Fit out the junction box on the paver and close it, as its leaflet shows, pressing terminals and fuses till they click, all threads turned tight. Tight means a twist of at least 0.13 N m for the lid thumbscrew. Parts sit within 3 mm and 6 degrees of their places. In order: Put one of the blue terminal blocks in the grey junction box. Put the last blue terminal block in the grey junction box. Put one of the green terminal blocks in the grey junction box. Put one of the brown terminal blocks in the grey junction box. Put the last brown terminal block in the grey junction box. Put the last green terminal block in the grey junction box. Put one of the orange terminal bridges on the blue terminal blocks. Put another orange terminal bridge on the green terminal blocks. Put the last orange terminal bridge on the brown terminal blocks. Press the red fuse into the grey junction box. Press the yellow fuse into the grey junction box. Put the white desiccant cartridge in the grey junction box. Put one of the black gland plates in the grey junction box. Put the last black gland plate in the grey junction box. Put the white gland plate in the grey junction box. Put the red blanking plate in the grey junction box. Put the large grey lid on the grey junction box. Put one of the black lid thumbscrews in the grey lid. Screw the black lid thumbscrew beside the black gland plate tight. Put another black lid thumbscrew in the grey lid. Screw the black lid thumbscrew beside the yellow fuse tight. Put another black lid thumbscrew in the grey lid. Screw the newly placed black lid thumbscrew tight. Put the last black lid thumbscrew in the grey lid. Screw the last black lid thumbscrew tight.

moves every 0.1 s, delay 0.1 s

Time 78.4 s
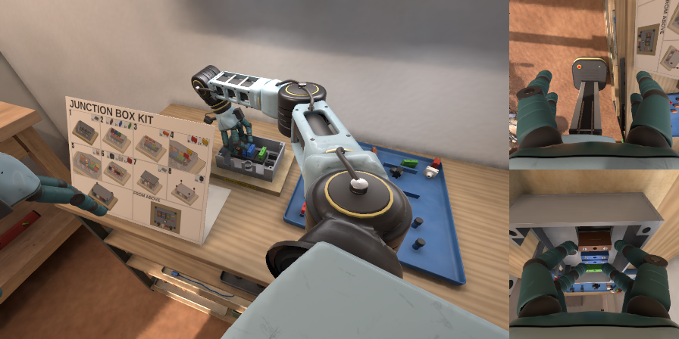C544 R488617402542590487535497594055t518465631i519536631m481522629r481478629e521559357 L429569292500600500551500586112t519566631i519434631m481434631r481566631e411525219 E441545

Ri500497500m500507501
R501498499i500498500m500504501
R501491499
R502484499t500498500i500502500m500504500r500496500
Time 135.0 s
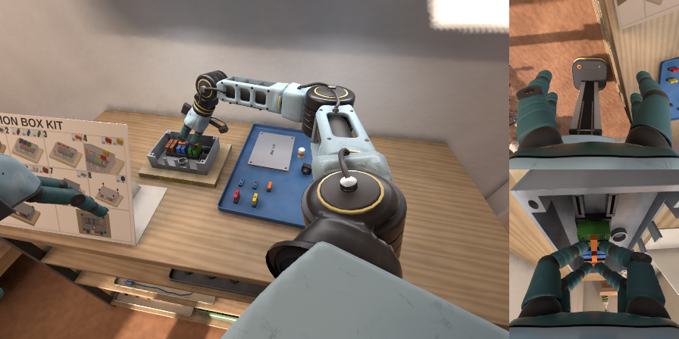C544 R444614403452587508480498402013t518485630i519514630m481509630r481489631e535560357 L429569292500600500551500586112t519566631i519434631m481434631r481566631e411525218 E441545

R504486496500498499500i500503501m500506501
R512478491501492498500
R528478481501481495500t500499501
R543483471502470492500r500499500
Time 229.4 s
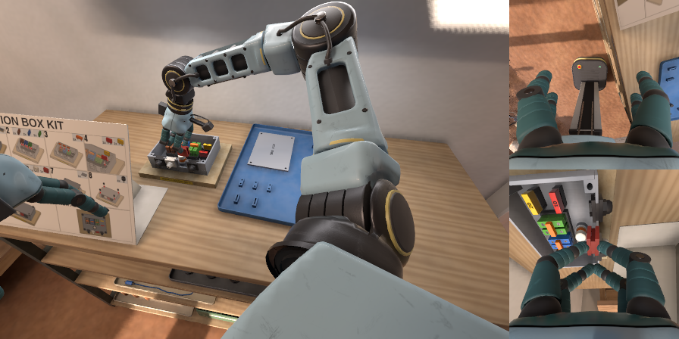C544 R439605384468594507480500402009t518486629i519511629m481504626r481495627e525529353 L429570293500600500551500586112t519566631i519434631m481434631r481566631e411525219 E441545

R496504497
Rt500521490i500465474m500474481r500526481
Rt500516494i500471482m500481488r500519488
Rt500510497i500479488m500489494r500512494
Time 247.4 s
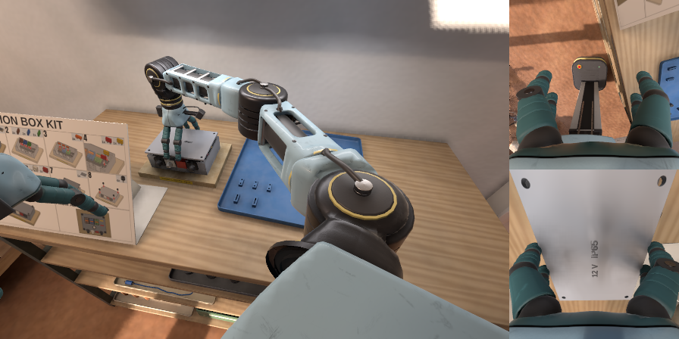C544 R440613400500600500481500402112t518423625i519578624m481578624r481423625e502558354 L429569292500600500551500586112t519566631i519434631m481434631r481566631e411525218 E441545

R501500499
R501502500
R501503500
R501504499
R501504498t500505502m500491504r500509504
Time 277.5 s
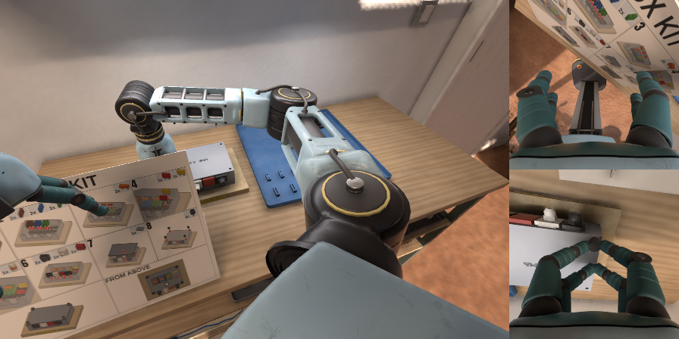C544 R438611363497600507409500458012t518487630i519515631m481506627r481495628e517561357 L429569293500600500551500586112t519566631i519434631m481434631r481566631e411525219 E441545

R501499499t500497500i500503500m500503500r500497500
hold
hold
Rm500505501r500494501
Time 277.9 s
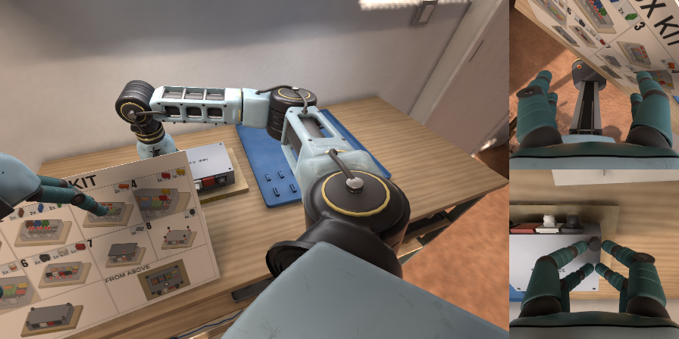C544 R438611363497600507406500466019t518484630i519518631m481509628r481492628e517561357 L429569293500600500551500586112t519566631i519434631m481434631r481566631e411525219 E441545

R500499498501497500500t500495501i500504500m500510502r500489502
R498499497501483500500m500511503r500488503
R496499496500466500500t500495501m500509502r500491502
R494499494500446500500r500494501
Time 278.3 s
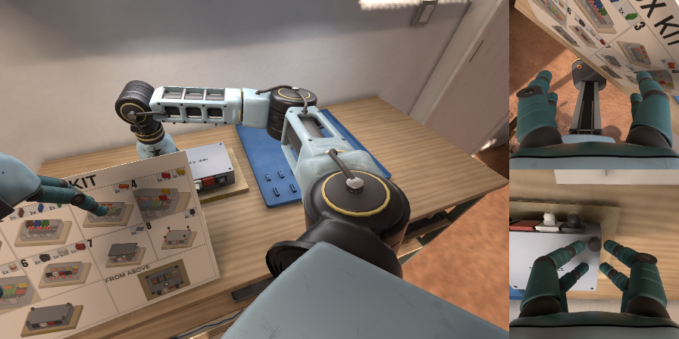C544 R438611363497600508409500458026t518479631i519521631m481518630r481482630e516561357 L429569293500600500551500586112t519566631i519434631m481434631r481566631e411525219 E441545

R493499492500433500500m500504501
R493498490500424500500
R495498488500421500500
R497498487500419501500
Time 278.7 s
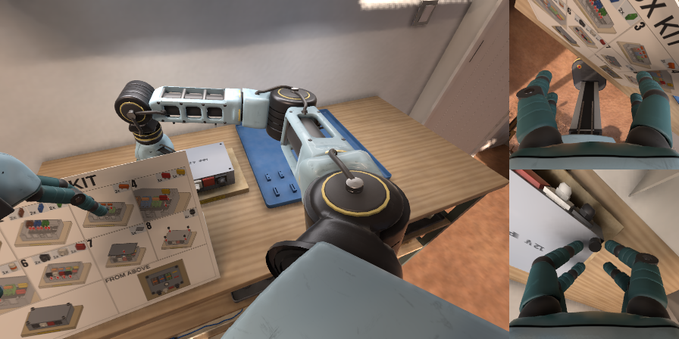C544 R436611361493600503456500410028t518478631i519522631m481522631r481478631e516561357 L429569293500600500551500586112t519566631i519434631m481434631r481566631e411525219 E441545

R499499487500419501500e499498500
R502499487500418501500e499498500
R505499488500418500500e498497500
R507499489500418500500
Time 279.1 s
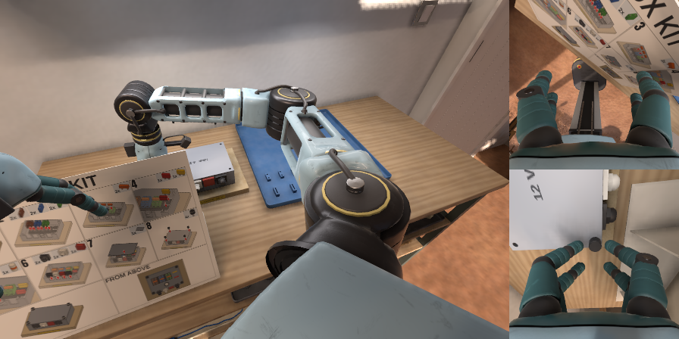C544 R436611356493600496550500413028t518478631i519522631m481523631r481478631e516561357 L429569293500600500551500586112t519566631i519434631m481434631r481566631e411525219 E441545

R509499490500418500500
R510499492500418501500
R512499495500418501500
R513499497500419500500
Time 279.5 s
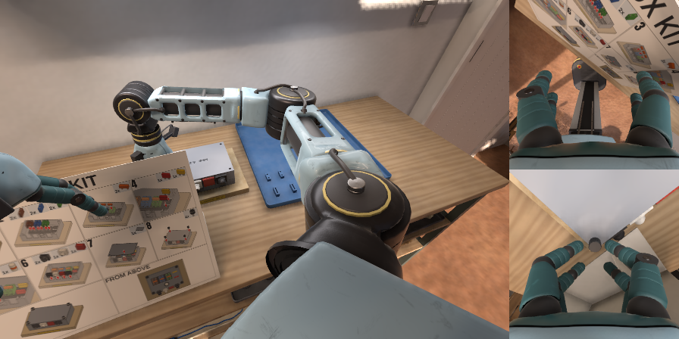C544 R438611354498600492596500471028t518478631i519522631m481523631r481478631e516561357 L429569293500600500551500586112t519566631i519434631m481434631r481566631e411525219 E441545

R513499500500419500500
R512499502500419500500
R510499505500418500500
R509499507500418500500e498497500
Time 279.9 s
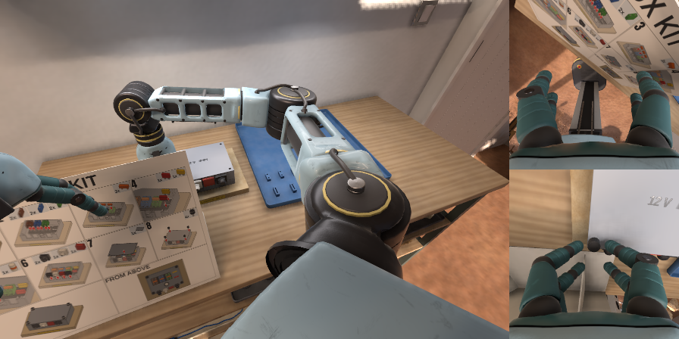C544 R442611355504600493584500554028t518478631i519522631m481523631r481478631e516561357 L429569293500600500551500586112t519566631i519434631m481434631r481566631e411525219 E441545

R507499508500418500500e499496500
R505499510500418500500e499496500
R502499510500418500500e499497500
R500500510500418500500e499498500
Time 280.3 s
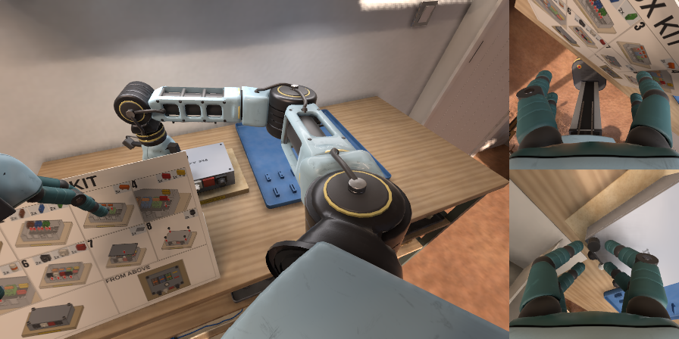C544 R444611358508600499513500599028t518478631i519522631m481523631r481478631e516560357 L429570293500600500551500586112t519566631i519434631m481434631r481566631e411525219 E441545

R497500510501418500500e499498500
R495499509501419500500e499498500
R493499508501420500500r500499500e498498500
R493499506500428500500t500505499i500493498m500493498r500506499e499498500
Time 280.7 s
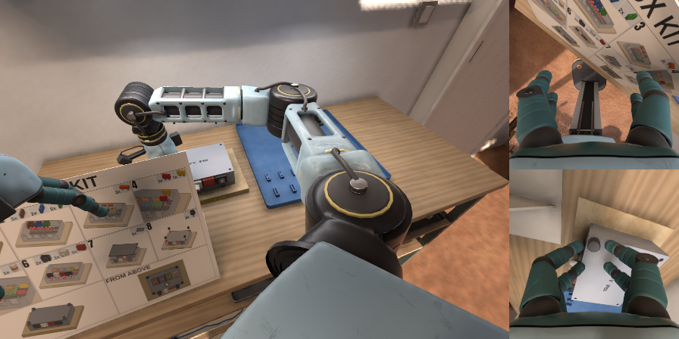C544 R443612362506600506425500567028t518478631i519522631m481523631r481478631e516559357 L429570293500600500551500586112t519566631i519434631m481434631r481566631e411525219 E441545

R493499504500440500500t500501500i500498500m500498500r500502500e498499500
R495499502500459500500t500506499i500491498m500490498r500509498e499500500
Rt500499501i500502501m500501501r500499501e499500500
Ri500502501
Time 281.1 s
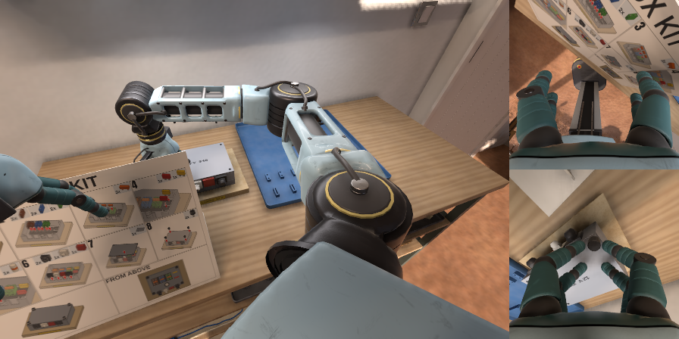C544 R441611363502600508402500522019t518482630i519517630m481517630r481482630e517559357 L429570293500600500551500586112t519566631i519434631m481434631r481566631e411525219 E441545

hold
Rt500499500
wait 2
Rt500501500i500499500m500499500r500501500
hold
Rt500505500i500495500m500495500r500505500
Rt500505500i500495500m500495500r500505500
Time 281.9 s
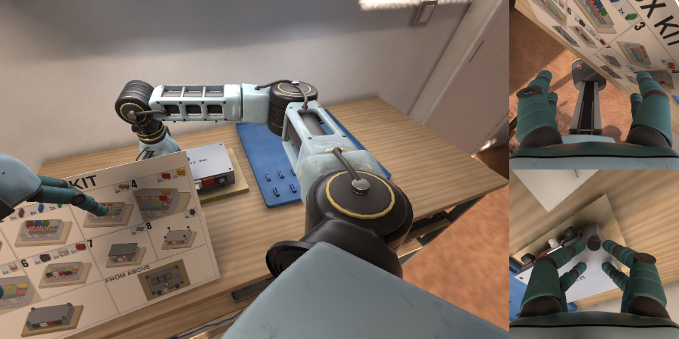C544 R441611363501600508401500517023t518481631i519520631m481519631r481480631e517558357 L429569293500600500551500586112t519566631i519434631m481434631r481566631e411525219 E441545

Rt500505500i500495500m500495500r500505500
Rt500504500i500495500m500495500r500505500
Rt500512495i500482492m500483492r500517492
Rt500522488i500467480m500468481r500531481
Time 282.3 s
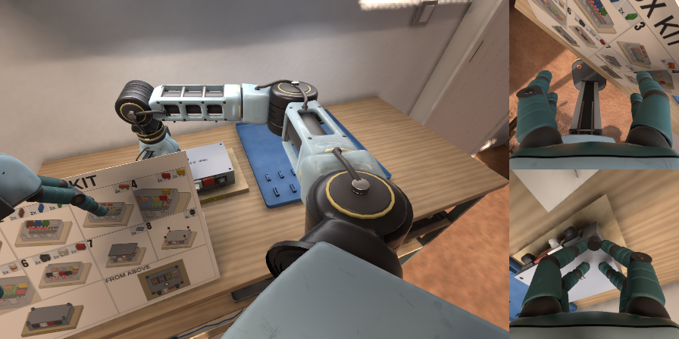C544 R441611363501600508402500517014t518485632i519516632m481513631r481486631e517558357 L429569293500600500551500586112t519566631i519434631m481434631r481566631e411525219 E441545

R502500498500509500500t500525486i500463476m500468478r500532478
R504499497500525500500t500521489i500468481m500479486r500521486
R507499495500544500500m500479487r500521487
R508499493500561500500t501516494i500476488m500486493r500514493
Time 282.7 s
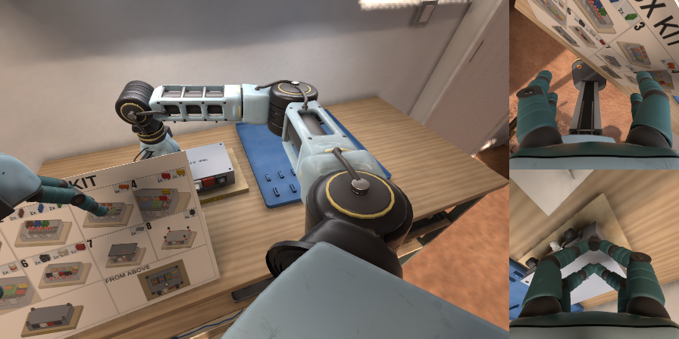C544 R441611363502600508405500530011t518487630i519514631m481505627r481495627e517558357 L429569293500600500551500586112t519566631i519434631m481434631r481566631e411525219 E441545

R508499490500573500500t501516493i500475487m500485492r500515492
R507499489500579500500t501518492i500472485m500482490r500518490
R505499487500581500500t500520490i500470483m500480488r500520488
R502499486500581500500t500519491i500472484m500481489r500519489
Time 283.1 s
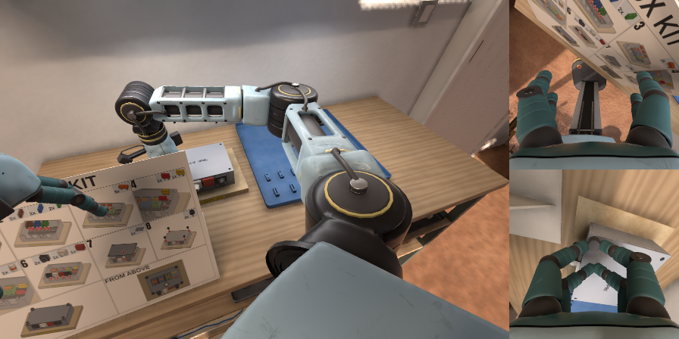C544 R444611361507600504450500587011t518486631i519514631m481505628r481495627e516559357 L429569292500600500551500586112t519566631i519434631m481434631r481566631e411525218 E441545

R499499486500582500500i500472485m500482489r500518490e496499500
R496499487500582500500t501518492i500473486m500483490r500517491e497499500
R494499488500582500500
R491499490500582500500
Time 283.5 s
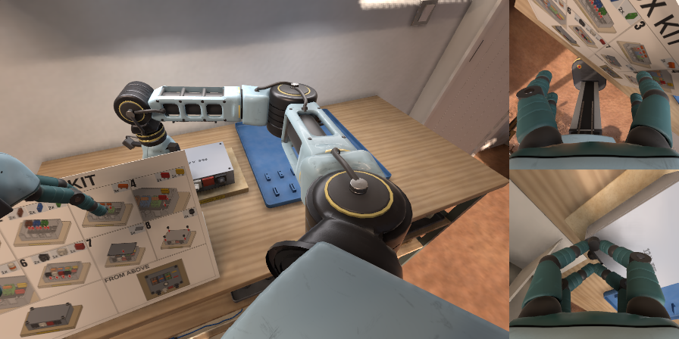C544 R444611357508600497534500594011t518487631i519514631m481505628r481494628e516559357 L429569293500600500551500586112t519566631i519434631m481434631r481566631e411525219 E441545

R490499492500582500500t500517492i500474487m500484491r500516491
R488499494500582500500i500475487m500485491
R487499497500582500500t500516493m500485492r500515492
R487499500500582501500 L500500499
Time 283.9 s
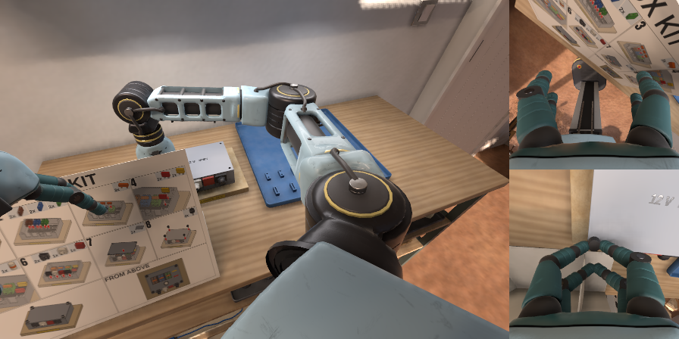C544 R441611354503600492594499535011t518487630i519514631m481505628r481494628e516560357 L429569293500600500551500586112t519566631i519434631m481434631r481566631e411525219 E441545

R488499502500582501500
R488499505500582501500
R490499507500582500500
R492499509500582500500
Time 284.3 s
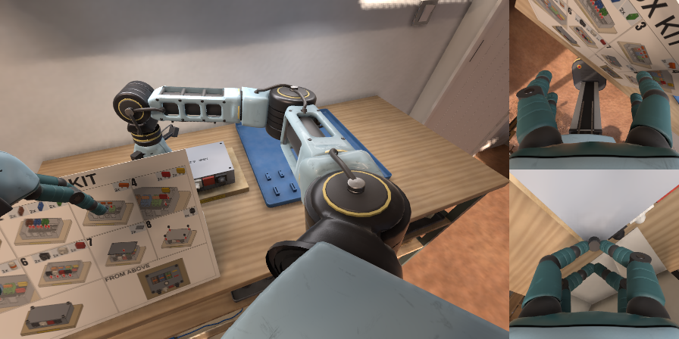C544 R437611355495600493582500442011t518487630i519514631m481505628r481494628e516561357 L429569293500600500551500586112t519566631i519434631m481434631r481566631e411525219 E441545

R494499511500582500500e499497500
R497499512501582500500
R500499512501582500500i500475488m500486492r500514492
R503499512501582500500
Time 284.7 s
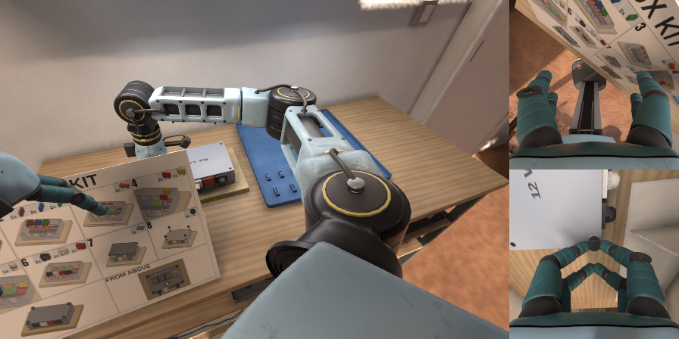C544 R435611358492600498519499402011t518487630i519514631m481505628r481494628e516561357 L429569293500600500551500586112t519566631i519434631m481434631r481566631e411525219 E441545

R505499511501582500500
R508499510500582500500
R509499508500577500500
R509499505500568500500t501515494i499476488
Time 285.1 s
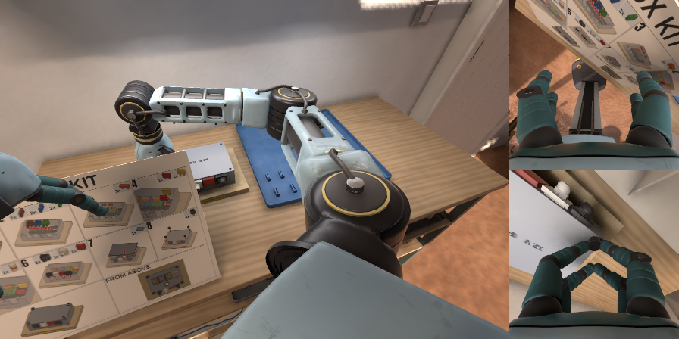C544 R436611361493600505438500422011t518487630i519515631m481505628r481494628e517561357 L429569293500600500551500586112t519566631i519434631m481434631r481566631e411525219 E441545

R508499503501551500500t500507497i500487495m500493496r500507496
R505499501501531500500t499500500i500499500m500501500r500501500
Rt500498500i500502500m500502500r500498500
Rt500496500i500504500m500504500r500496500
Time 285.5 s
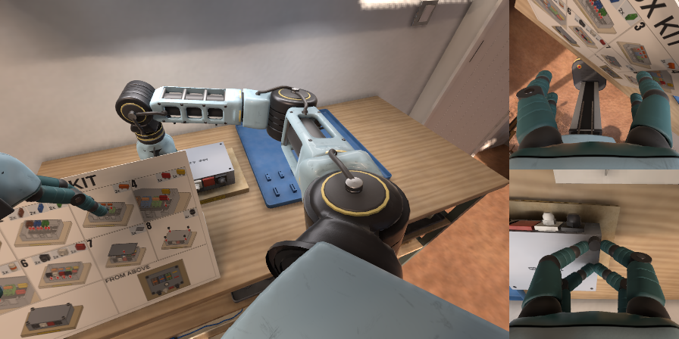C544 R438611363497600508406500465015t517485631i519516631m481507628r481493628e517562357 L429569293500600500551500586112t519566631i519434631m481434631r481566631e411525219 E441545

R501500499t501496500i500504500m500504500r500495500
Rt500497500m500503500
Ri500501500m500506501r500494501
Rt500499500
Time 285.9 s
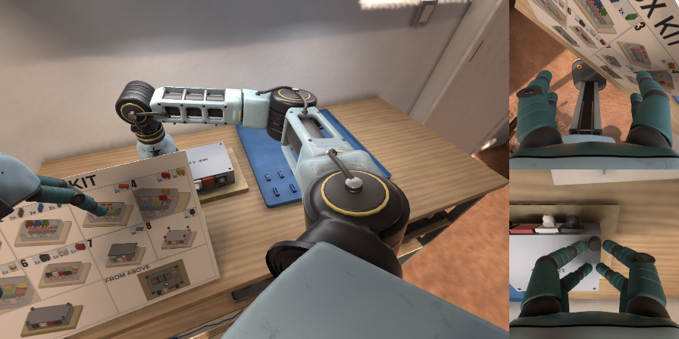C544 R438611363497600508406500466021t518482631i519520631m481511628r481489628e517562357 L429569293500600500551500586112t519566631i519434631m481434631r481566631e411525219 E441545

R499499498500491500500t501495500i500503499m500509502r500491502
R497499497500476500500t501494501i500503500m500508502r500492502
R495499495500458500500t501494501m500507502r500493502
R493499493500441500500t500496500
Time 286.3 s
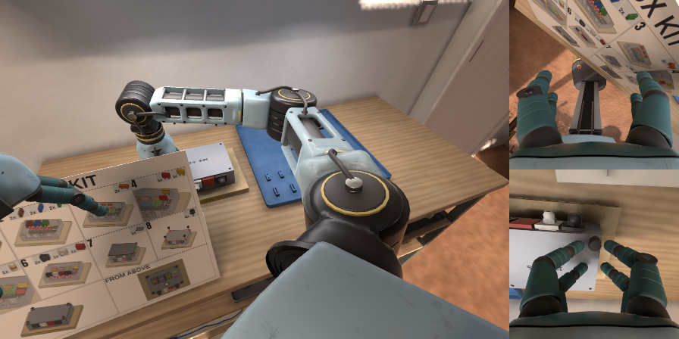C544 R438611363496600507411500455027t519478631i519522631m481519630r481481630e517562357 L429569293500600500551500586112t519566631i519434631m481434631r481566631e411525219 E441545

R493499491500431500500t500497500m500503501r500497501e498498500
R494499490500425500500e498497500
R496499489500423500500t500501500e498497500
R498499488500422501500e498498500
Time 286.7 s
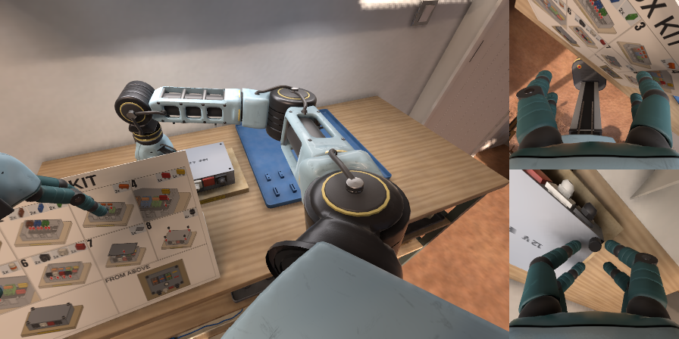C544 R436611360492600502472500404031t519475631i519522631m481522631r481478631e516561357 L429569293500600500551500586112t519566631i519434631m481434631r481566631e411525219 E441545

R500499487500422501500t500502500
R503499487500422501500
R505499488500422500500t500501500
R507499489500422500500
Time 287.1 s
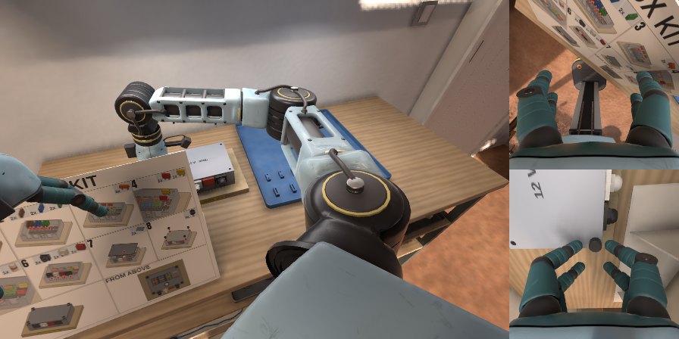C544 R436612357493600496542500409029t519477631i519522631m481522631r481478631e516561357 L429569293500600500551500586112t519566631i519434631m481434631r481566631e411525219 E441545

R508499491500421500500
R510499492500421501500
R511499495500421501500
R512499497500422501500
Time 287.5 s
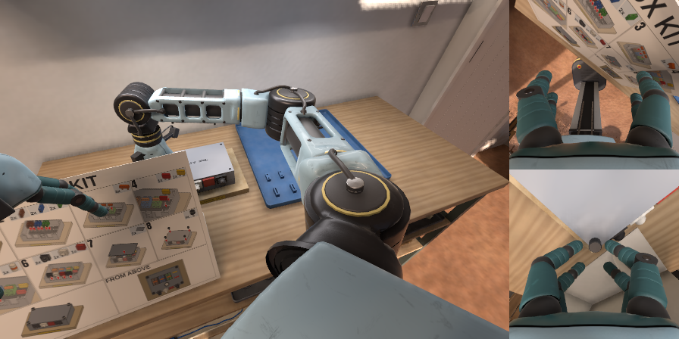C544 R439611354498600492598500481029t519477631i519523631m481522631r481478631e516561357 L429569293500600500551500586112t519566631i519434631m481434631r481566631e411525219 E441545

R512499499500422500500
R512499502500422500500
R510499503500427500500t500502500i500496499m500496499r500504499e498497500
R508499504500435500500t500507498i500487496m500488496r500512496e499496500
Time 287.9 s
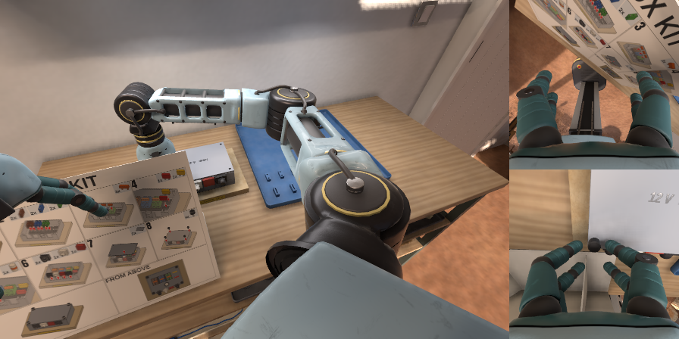C544 R442611355504600493586500550029t519477631i519523631m481522631r481478631e516561357 L429569293500600500551500586112t519566631i519434631m481434631r481566631e411525219 E441545

R506499503500451500500t500513495i500479492m500479492r500521492e499497500
R504499502500470500500t500499500i500501500m500501500r500499500e498498500
Rt500496502i500506502r500493503e498500500
Rt500494503i500508503
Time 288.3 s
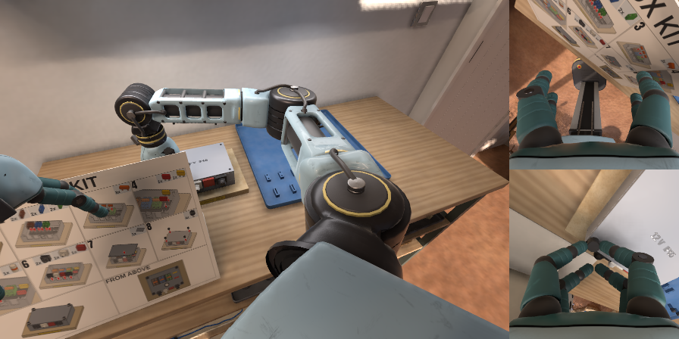C544 R444612356507600495551500586017t519483629i519515629m481511628r481489628e516561357 L429570292500600500551500586112t519566631i519434631m481434631r481566631e411525218 E441545

Rt500498501m500507502
Ri500502500
hold
Rr500499500
Ri500499500
Rt500502499i500496499m500497499r500504499
R502500498t500508498i500488497m500489497r500512496
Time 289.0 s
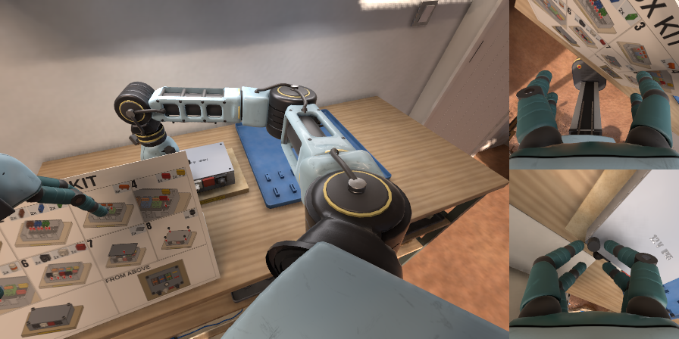C544 R444611356507600495549500587026t519479631i519521631m481521631r481480631e516560357 L429569293500600500551500586112t519566631i519434631m481434631r481566631e411525219 E441545

Rt500504500i500495500m500496500r500505500
Rt500503501i500497501m500497501r500503501
Rt500497501i500503501m500499502r500501502
Rm500498501
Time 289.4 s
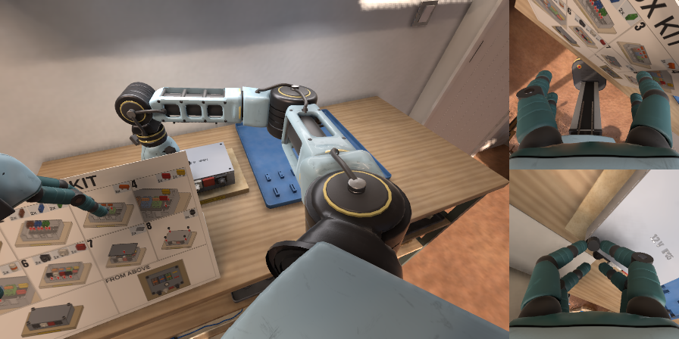C544 R444612356507600495549500587018t519483631i519516631m481515631r481487631e517560357 L429569293500600500551500586112t519566631i519434631m481434631r481566631e411525219 E441545

Rt500506498i500491497m500492497r500508497
Rt500520491i500471486m500475486r500526485
Rt500530483i500458471m500462472r500538470
Rt500530481i500458467m500465471r500535470
R500499498501507500500t500530482i500458467m500467473r500533472
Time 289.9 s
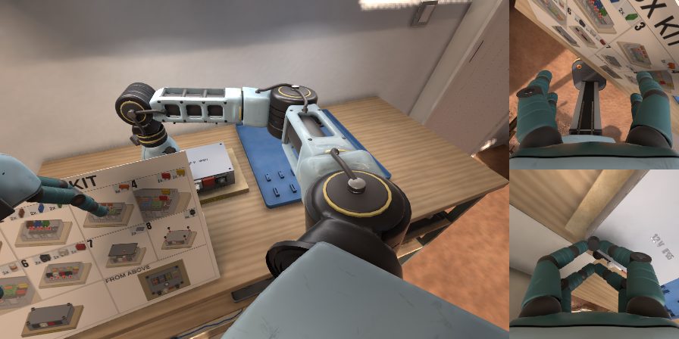C544 R444612356507600495549500587011t519486630i519513630m481506627r481496627e517560357 L429569293500600500551500586112t519566631i519434631m481434631r481566631e411525219 E441545

R498499496501520500500
R496499495500536500500
R494499494500550500500
R493499494500559500500
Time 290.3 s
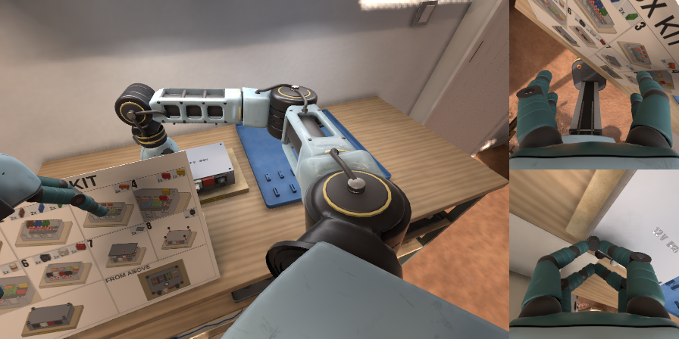C544 R444612355507600494567500574010t519486629i519513630m481505627r481496627e516561357 L429569293500600500551500586112t519566631i519434631m481434631r481566631e411525219 E441545

R491499495500564500500
R491499496500565500500
R490499498500566501500e499500500
R490499500500566501500e500499500
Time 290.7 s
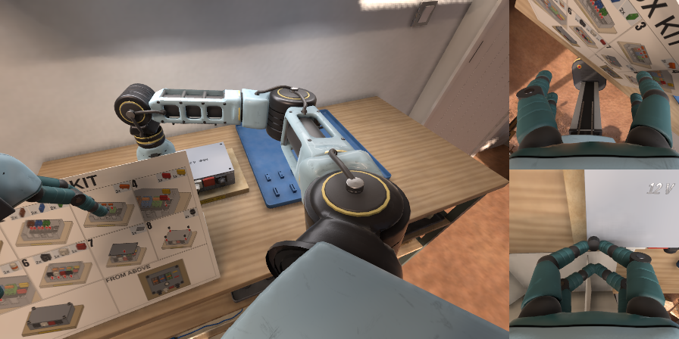C544 R441612354503600492596499527010t519486629i519513630m481505627r481496627e516561357 L429569293500600500551500586112t519566631i519434631m481434631r481566631e411525219 E441545

R491499502500567501500e499499500
R492499503500563500500e499499500
R493499503500555500500
R495499503500546500500
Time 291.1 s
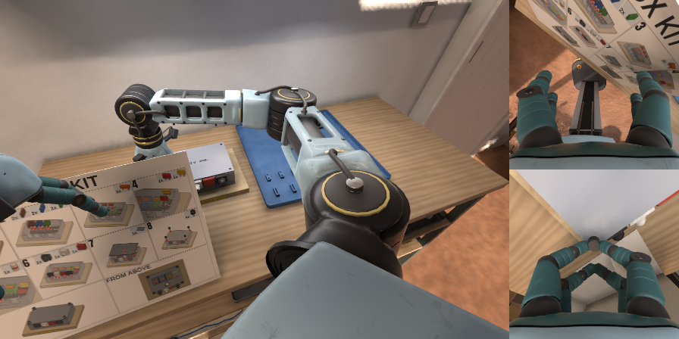C544 R438612354496600492588500452010t519486629i519513630m481505627r481496627e517561357 L429570293500600500551500586112t519566631i519434631m481434631r481566631e411525219 E441545

R497499503500537500500
R498499503501532500500
R499499503501529500500
R499499503501527500500
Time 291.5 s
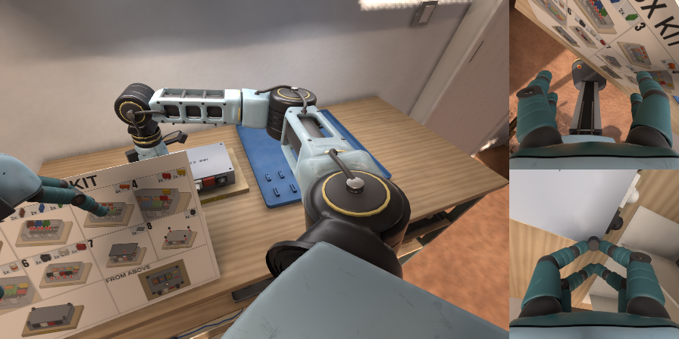C544 R436612355494600494564500424010t519486629i519513630m481505627r481496627e516561357 L429569293500600500551500586112t519566631i519434631m481434631r481566631e411525219 E441545

R500499503500527500500
R500499503500527500500
R501499503500527500500
R501499503500527500500
